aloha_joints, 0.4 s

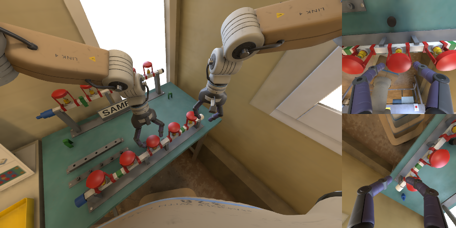R joints 122 23 -116 107 -69 24 107, 380 -201 212, -1 1 -100, 44 90 0, 30, tips 0 -23 146, 0 23 146. L joints 115 -4 -125 86 -43 41 -54, 339 29 157, -27 -14 -95, 48 -88 -1, 64, tips 0 40 146, 0 -40 147. Torso joints 539. Base. Camera 97 -13 586, 65 -10 -75, -15 -99 0
[2.008, -0.065, -2.188, 1.509, -0.758, 0.721, -0.949, 0.51, 0.000, 0.040, 0.146, 0.000, -0.040, 0.147, 2.131, 0.407, -2.029, 1.867, -1.204, 0.415, 1.872, 0.23, 0.000, -0.023, 0.146, 0.000, 0.023, 0.146, 0.539, 0.000, 0.000, 0.000]

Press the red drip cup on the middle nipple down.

[2.085, -0.020, -2.187, 1.599, -0.811, 0.788, -0.960, 0.51, 0.000, 0.041, 0.146, 0.000, -0.041, 0.147, 2.131, 0.407, -2.029, 1.866, -1.204, 0.415, 1.871, 0.23, 0.000, -0.023, 0.146, 0.000, 0.023, 0.146, 0.539, 0.000, 0.000, 0.000]
